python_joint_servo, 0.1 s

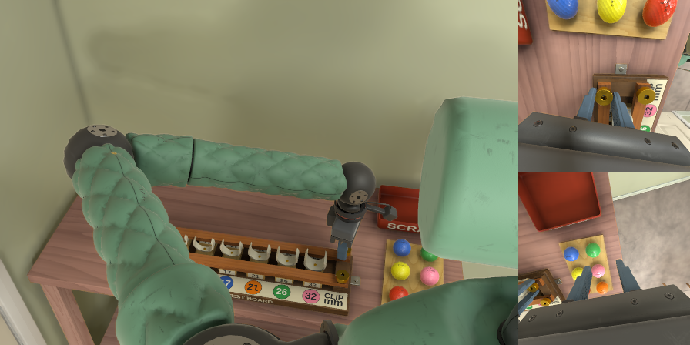R joints 46 54 -55 124 -112 100 75, 618 -252 142, 0 1 -100, -26 -97 -1, 44. L joints 83 28 -107 113 75 -74 151, 626 -13 68, 0 0 -100, -89 45 0, 28. Torso joints 810. Base. Camera -149 223 1022, 74 -4 -67, -6 -100 -1
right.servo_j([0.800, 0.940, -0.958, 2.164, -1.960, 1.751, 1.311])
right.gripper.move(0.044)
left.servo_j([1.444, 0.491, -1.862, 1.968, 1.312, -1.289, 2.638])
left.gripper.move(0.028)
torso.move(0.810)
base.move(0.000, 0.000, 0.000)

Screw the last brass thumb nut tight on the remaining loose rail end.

right.servo_j([0.800, 0.941, -0.958, 2.165, -1.961, 1.751, 1.312])
left.servo_j([1.449, 0.490, -1.869, 1.968, 1.316, -1.284, 2.539])
left.gripper.move(0.020)
